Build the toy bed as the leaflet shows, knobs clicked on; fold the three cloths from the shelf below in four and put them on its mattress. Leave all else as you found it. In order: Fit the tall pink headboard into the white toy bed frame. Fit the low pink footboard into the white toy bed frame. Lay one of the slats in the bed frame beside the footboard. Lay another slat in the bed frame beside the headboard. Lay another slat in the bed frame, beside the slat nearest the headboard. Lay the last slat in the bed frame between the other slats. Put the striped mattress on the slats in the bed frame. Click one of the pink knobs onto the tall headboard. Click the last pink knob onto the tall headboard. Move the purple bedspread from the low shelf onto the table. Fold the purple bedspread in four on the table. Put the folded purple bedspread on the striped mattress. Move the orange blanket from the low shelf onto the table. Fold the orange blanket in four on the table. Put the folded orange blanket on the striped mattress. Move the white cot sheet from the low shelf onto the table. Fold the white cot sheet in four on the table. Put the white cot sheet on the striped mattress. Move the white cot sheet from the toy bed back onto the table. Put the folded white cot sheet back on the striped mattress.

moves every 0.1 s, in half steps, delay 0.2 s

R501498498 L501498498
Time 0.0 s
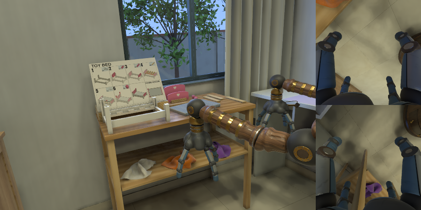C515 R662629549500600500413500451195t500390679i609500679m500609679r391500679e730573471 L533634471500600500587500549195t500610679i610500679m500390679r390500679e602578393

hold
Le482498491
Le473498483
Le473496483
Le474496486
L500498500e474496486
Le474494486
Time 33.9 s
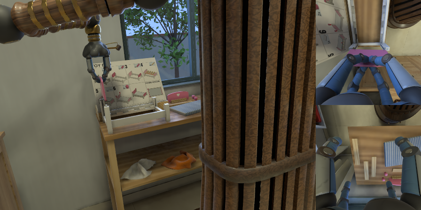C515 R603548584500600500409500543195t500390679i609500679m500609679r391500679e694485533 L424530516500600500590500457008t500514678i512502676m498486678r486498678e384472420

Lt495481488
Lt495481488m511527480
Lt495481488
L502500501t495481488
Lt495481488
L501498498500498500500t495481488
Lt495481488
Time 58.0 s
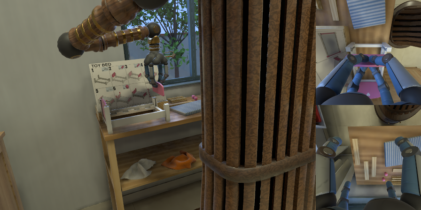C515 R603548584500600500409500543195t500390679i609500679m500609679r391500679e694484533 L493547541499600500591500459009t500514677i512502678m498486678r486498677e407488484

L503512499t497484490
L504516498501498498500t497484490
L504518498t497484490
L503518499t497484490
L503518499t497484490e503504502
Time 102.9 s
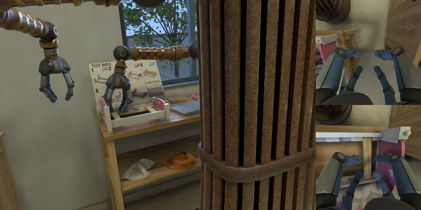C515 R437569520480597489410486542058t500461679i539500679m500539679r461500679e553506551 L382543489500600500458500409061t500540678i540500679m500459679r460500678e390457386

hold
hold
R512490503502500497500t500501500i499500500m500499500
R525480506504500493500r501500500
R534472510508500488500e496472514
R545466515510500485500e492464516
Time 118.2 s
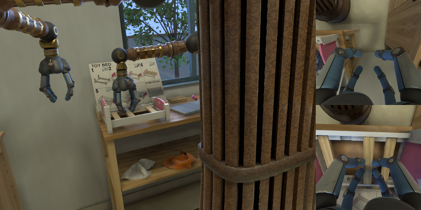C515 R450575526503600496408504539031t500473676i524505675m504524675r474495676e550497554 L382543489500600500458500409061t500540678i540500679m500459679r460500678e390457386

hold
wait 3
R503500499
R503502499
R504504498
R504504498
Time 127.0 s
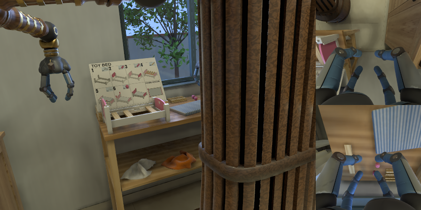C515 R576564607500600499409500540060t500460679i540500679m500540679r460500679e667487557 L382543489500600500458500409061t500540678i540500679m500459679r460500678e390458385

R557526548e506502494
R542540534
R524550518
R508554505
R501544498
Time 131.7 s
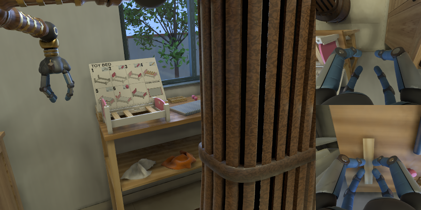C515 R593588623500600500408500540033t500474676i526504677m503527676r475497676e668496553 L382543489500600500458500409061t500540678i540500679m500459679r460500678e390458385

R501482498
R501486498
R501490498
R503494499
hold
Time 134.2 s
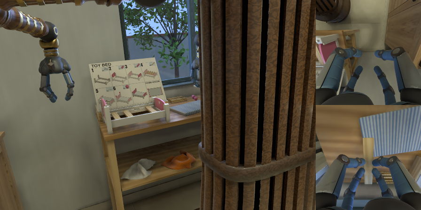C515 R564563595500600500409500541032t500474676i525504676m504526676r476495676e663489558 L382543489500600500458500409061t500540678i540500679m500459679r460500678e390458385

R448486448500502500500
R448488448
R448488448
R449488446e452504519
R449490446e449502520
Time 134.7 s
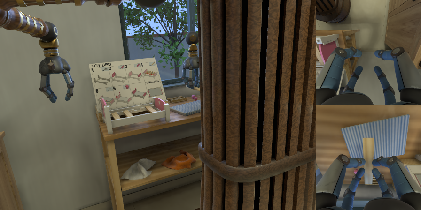C515 R548560581500600500409500542032t500474676i525504676m504526676r476495676e653491563 L382543489500600500458500409061t500540678i540500679m500459679r460500678e390458385

R446490447e446506518
R446488447e444508517
R448488448e443508516
R448488448e439508513
R448488448e438506512
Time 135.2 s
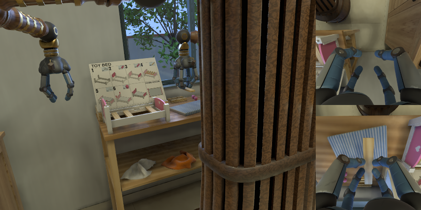C515 R533557566500600500409500542032t500474676i525504676m504526676r476495676e639492568 L382543489500600500458500409061t500540678i540500679m500459679r460500678e390458385

R447490449499502502500e434506510
R446490451e431506508
R443492456e429504507
R439496458e426504505
R436498464e422504503
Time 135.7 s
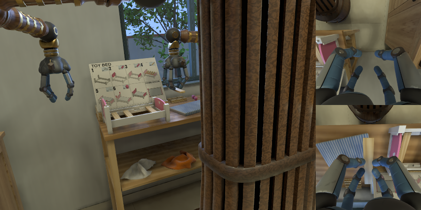C515 R518554552500600500410500543032t500474676i525504676m504526676r476495676e621494572 L382543489500600500458500409061t500540678i540500679m500459679r460500678e390458385

R435500468e422502500
R434500470499498502500
R433500471
R433500471
R431502470e421494490
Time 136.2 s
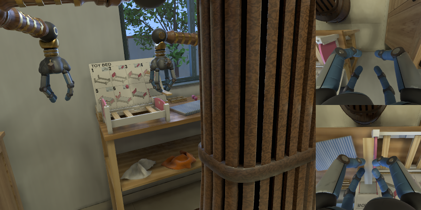C515 R499554543500600499409501542032t500474676i525504676m504526676r476495676e601495572 L382543489500600500458500409061t500540678i540500679m500459679r460500678e390458386

R431500470502498501500
R433500471
R436506471
R441514474
R449532479e449506479
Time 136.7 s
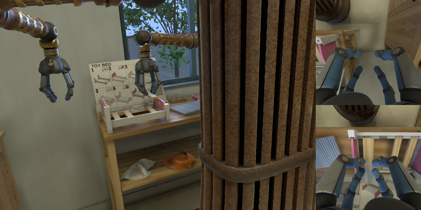C515 R479555536501600500409501541032t500474676i525504676m504526676r476495676e579494569 L382543489500600500458500409061t500540678i540500679m500459679r460500678e390458386

R460548484
R476552489
R488546492
R497536498
R501526498
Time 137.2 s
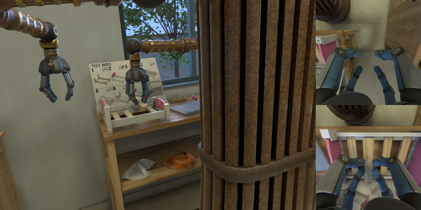C515 R467566531501600499409501541032t500474676i525504676m504526676r476495676e567497563 L382543489500600500458500409061t500540678i540500679m500459679r460500678e390458386

R501512498
R501502498
hold
hold
hold
hold
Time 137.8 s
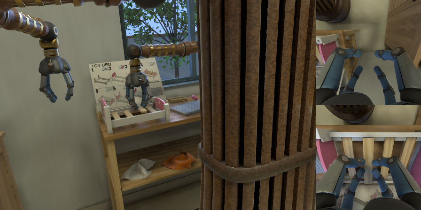C515 R467571531500600500409500541032t500474676i525504676m504526676r476495676e567500562 L382543489500600500458500409061t500540678i540500679m500459679r460500678e390458385

R504498500
hold
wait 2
R501502498
R501506498498500499500
R501510498
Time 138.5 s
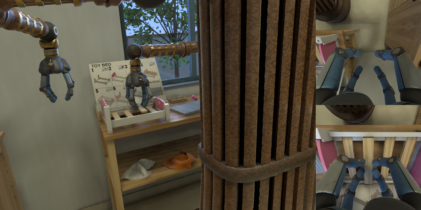C515 R467571531500600500409500541032t500474676i525504676m504526676r476495676e567500562 L382543489500600500458500409061t500540678i540500679m500459679r460500678e390458386

R500514500
R503512499e492498497
R503508499
R503504499500500500500
R503500499
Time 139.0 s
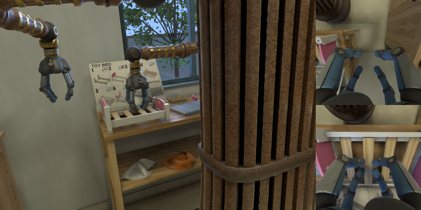C515 R466575531501600499409501541032t500474676i525504676m504525676r476495676e566501561 L382543489500600500458500409061t500540678i540500679m500459679r460500678e390457386

hold
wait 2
R503500499
R503502499
R503504499
R501504498
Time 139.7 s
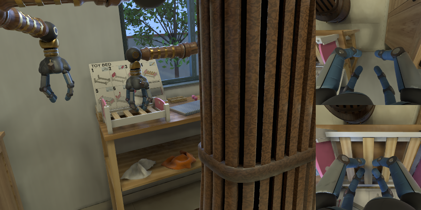C515 R467575531501600499409501541032t500474677i525504676m504525676r476495676e566501561 L382543489500600500458500409061t500540678i540500679m500459679r460500678e390457386

R501504498
R503504499
R503504499
R503502499
R503502499
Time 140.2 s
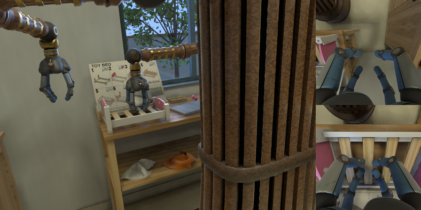C515 R466577531501600499409501541032t500474677i525504676m504525676r476495676e566502561 L382543489500600500458500409061t500540678i540500679m500459679r460500678e390457386

R503504499
R503504499
R501504498
R501506498
R503498499
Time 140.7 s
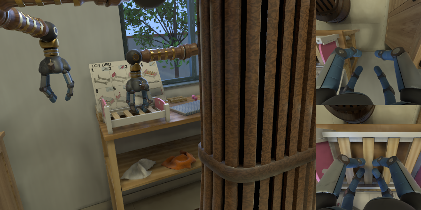C515 R467578531501600499409501541032t500474676i525504676m504525676r476495676e567502560 L382543489500600500458500409061t500540678i540500679m500459679r460500678e390457386

hold
hold
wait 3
Ri491496495m496492495r509504495
Rt500499499i498496498m496499498r501504498
Rt500490502i509496502m496509502r490504502
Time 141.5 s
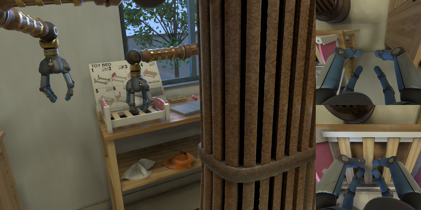C515 R467578531501600499409502541032t500474676i525504676m504525676r476495676e567502560 L382543489500600500458500409061t500540678i540500679m500459679r460500678e390457386

Rt500487503i514496503m496514503r485504503
Rt500488503i514497503m497514503r485504503
Rt500494501i508499502m499507502r492502502
Rt500498500
hold
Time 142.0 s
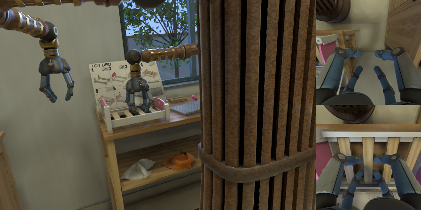C515 R467578531501600499409501541052t500463679i535500678m500535678r465499678e567502560 L382543489500600500458500409061t500540678i540500679m500459679r460500678e390457386

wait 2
R501478498
R501460498
R503452499i499500500
R503458499
R500474500
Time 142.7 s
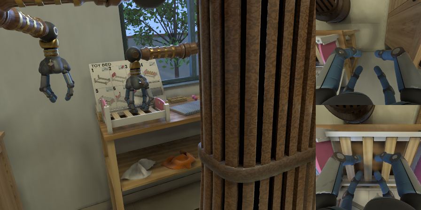C515 R466574531501600499409501541060t500460679i540500679m500540679r460500679e566501561 L382543489500600500458500409061t500540678i540500679m500459679r460500678e390457386

R501490498
hold
hold
R509486501t500495500i506500500m500505500r495500500
R514474504t500490500i511500500m500511500r490500500e504484509
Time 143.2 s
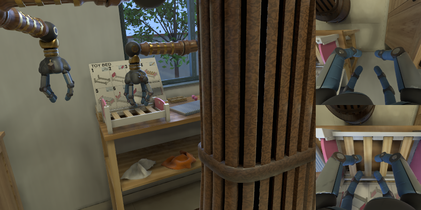C515 R466568531501600499409501541060t500460679i539500679m500540679r460500679e566499562 L382543489500600500458500409061t500540678i540500679m500459679r460500678e390457386

R520460506502502501500t500485500i516500500m500515500r485500500
R527454510t500484500i517500500m500517500r483500500
R542456515502498501500t500483500i518500500m500518500r482500500
R560466522500496500500t500483499i518500499m500518499r482500499
R574480529500494500500t500483499i518500499m500518499r482500499e568492524
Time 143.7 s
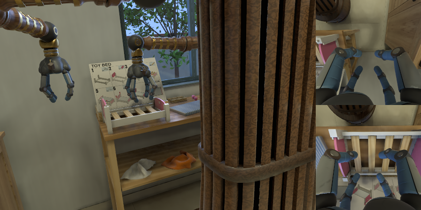C515 R471559533500600500409500542097t500441679i558500680m500558679r442500680e569495565 L382543489500600500458500409061t500540678i540500679m500459679r460500678e390458386

R581492533500490500500t500483500i518500500m500518500r482500500e576494522
R583498534498490499500t500483501i518500500m500518500r482500500e579500517
R584500532498490499500t500482501i518500500m500518500r482500500e580502513
R586500533499490497500t500484500i518500500m500518500r482500500e581498511
R586502533499490497500t500484500i517500500m500518500r483500500e581498507
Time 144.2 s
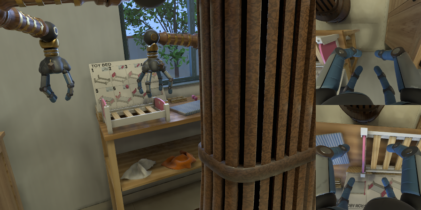C515 R492556542499600500406499535154t500413679i586500679m500586679r414500679e590494571 L382543489500600500458500409061t500540678i540500679m500459679r460500678e390458385

R583504534501492498500t500487499i514500499m500515499r486500499e582498502
R581508533501492498500t500492500e581498500
R581514533t500496500e581500495
R578522533498498499500t500499500e580504490
R577528532i501500500e576506485
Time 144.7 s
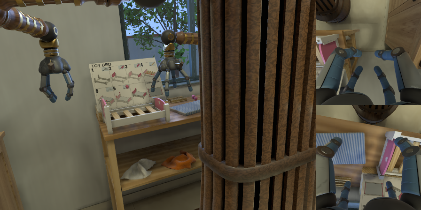C515 R514557551499600500404499526195t500391679i609500679m500610678r391500679e614494572 L382543489500600500458500409061t500540678i540500679m500459679r460500678e390458385

R578532533e576506482
R577532532
R574532533
R565528528
R554524523
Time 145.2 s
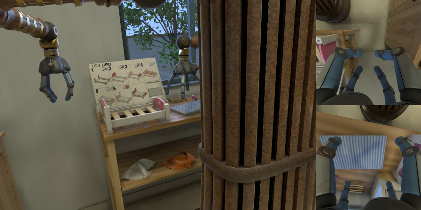C515 R535566560499600500403499526195t500390679i610500679m500610678r391500679e638496567 L382543489500600500458500409061t500540678i540500679m500459679r460500678e390458385

R541518517
R529512511
R516506505
Re498492503
hold
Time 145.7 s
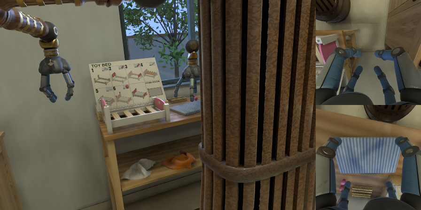C515 R547571566499600500403500526195t500390679i610500679m500610678r391500679e651497562 L382543489500600500458500409061t500540678i540500679m500459679r460500678e390458385

hold
Rr499500500
Rt500495497i504500498m500504498r495500498
Rt500486492i514500493m500514493r486500493
Rt500478485i523500487m500522487r477500487
Rt500479484i523500486m500523486r477500486
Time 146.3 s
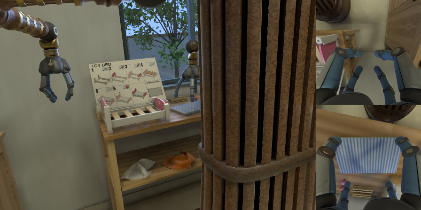C515 R547571566500600500403500526195t500390679i610500678m500610678r390500678e651496562 L382543489500600500458500409061t500540678i540500679m500459679r460500678e390458385

Rt500486488i515500489r484500489
Rt500494494
Rt500499499i503500498m500503498r497500498
Rt500501500
hold
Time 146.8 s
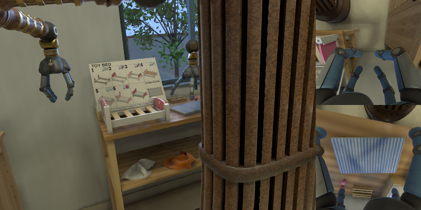C515 R547571566500600500403500526195t500362659i637500662m500637663r362500662e651496562 L382543489500600500458500409061t500540678i540500679m500459679r460500678e390458385

R503504499
R503512499
R504520498
R504526498
R504532500
R504538500
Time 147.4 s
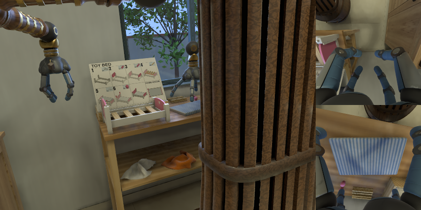C515 R547575566500600500403500526195t500364659i639500662m500638662r361500662e651497561 L382543489500600500458500409061t500540678i540500679m500459679r460500678e390458385

R503540499
R504540498
R503534499
R503528499
R501520498
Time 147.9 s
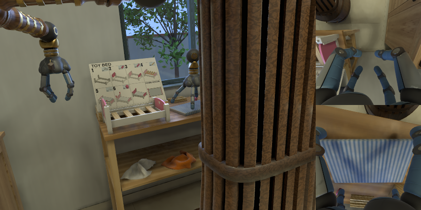C515 R547585566500600499403500526195t500364659i639500662m500638662r361500662e651502559 L382543489500600500458500409061t500540678i540500679m500459679r460500678e390458385

R501514498
hold
hold
hold
Rt500505505i494500503m500494503r506500503
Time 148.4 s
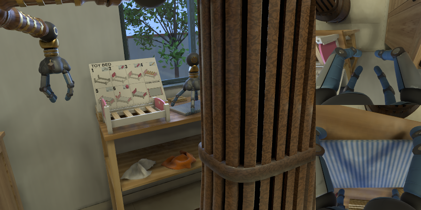C515 R547590566500600500403500526195t500364659i639500662m500638662r361500662e650505558 L382543489500600500458500409061t500540678i540500679m500459679r460500678e390458385

hold
Rt500504504i495500502
Rt500503503i496500502m500496502r505500502
Rt500504503i496500502m500496501
Rt500505503i496500502m500496501r504500502
Rt500502501i501500499m500497502r499500499
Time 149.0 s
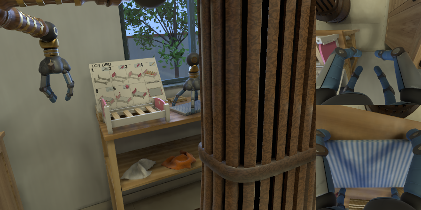C515 R547590566500600500403500526195t500369664i632500665m500632665r367500665e650505558 L382543489500600500458500409061t500540678i540500679m500459679r460500678e390458385

Rt500502501i498500501m500496502r505500502
Rt500507503i490500505m500488506r513500506
Rt500512506i481500509m500480509r520500510
Rt500513506i481500509m500480509r520499510
Rr518499508
Rm500484506
hold
Rm500488505r514500506
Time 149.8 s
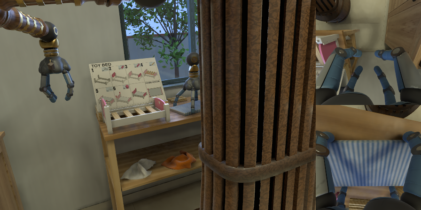C515 R547589566500600500403500526195t500377669i624500669m500622670r377500669e651505558 L382543489500600500458500409061t500540678i540500679m500459679r460500678e390458386

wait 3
R503500499t500510505i485500506m501487506r514500506
R503496499
R503490499i486499505m500488505r513500505e497490508
R503484499t500508503m500488504
R501482498i489501503
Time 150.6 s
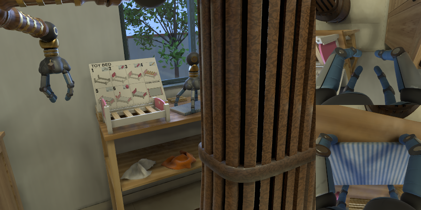C515 R547589566500600500403500526195t500383672i617500672m500615673r384500673e651505558 L382543489500600500458500409061t500540678i540500679m500459679r460500678e390458386

R501482498r509498503
R503482499t500505502
R503482499i492501503
R503486499t500522509i474501511m502476509r526499510
R503490499t500523509i473500511m501475509
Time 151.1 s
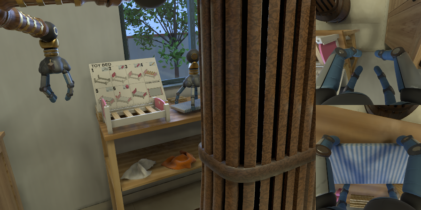C515 R547585566500600500403500526195t500387674i612499674m499610675r388500675e651502559 L382543489500600500458500409061t500540678i540500679m500459679r460500678e390458385

Ri476501509m501475508r524498508
R501496498t500518504i479503506m503477505r521495505
Ri482504504m504478504r516494503
Ri485505503m505481504r515493503
R503498499
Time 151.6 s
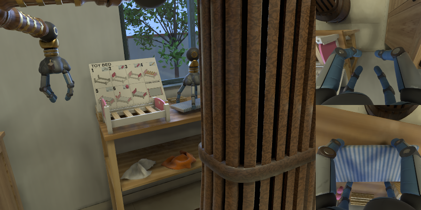C515 R547582566500600500403500526185t500397681i601497681m497602680r400503681e651501560 L382543489500600500458500409061t500540678i540500679m500459679r460500678e390458385

R503490499
R503480499i489504502m502487502r516495503
R501468498
R502458497i489503502r514499502
R503446499i489502502
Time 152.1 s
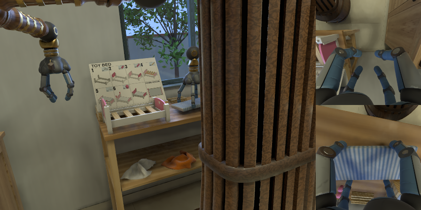C515 R547580566500600500403500526169t500405682i595499683m500594683r404498682e651500560 L382543489500600500458500409061t500540678i540500679m500459679r460500678e390458385

R503438499m501489502r513501502e498468515
R498438496i490501502
R492442495m500489502
R481450488500502500500r512501502
R470460483500506500500i490500502
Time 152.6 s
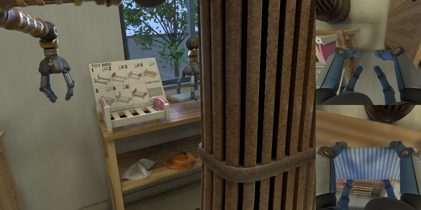C515 R547567566500600500403500526167t500406682i595500683m501593683r406498683e652494563 L382543489500600500458500409061t500540678i540500679m500459679r460500678e390458385

R460468477498510499500
R453474473500512500500
R450478470500512500500t500513499i485499499m500484499r516501499e439496521
R448480469500510500500t500513500
R447480471500510500500r513499499
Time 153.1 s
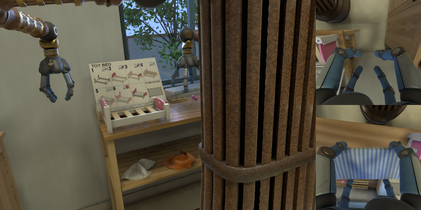C515 R537555561500600500405500533165t500406682i593500684m500591683r408499683e641492568 L382543489500600500458500409061t500540678i540500679m500459679r460500678e390458385

R446484473500510500500i489502501r510496501
R445488472500506500500i489502501r510496501
R445492472m502489501
R443496473501500503500t500510501e435498508
R442498475501500503500i490500501r509498500e435496506
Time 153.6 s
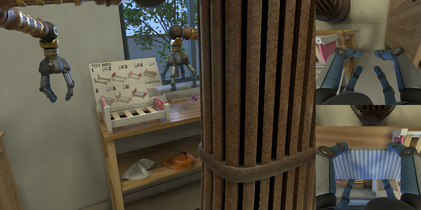C515 R523551554501600500409501541158t500409681i589499682m499587681r414500682e623492572 L382543489500600500458500409061t500540678i540500679m500459679r460500678e390458386

R442496475e432500502
R442498475e433500500
R442500475
R442498475i491499501
R442498475m500490501r507498501
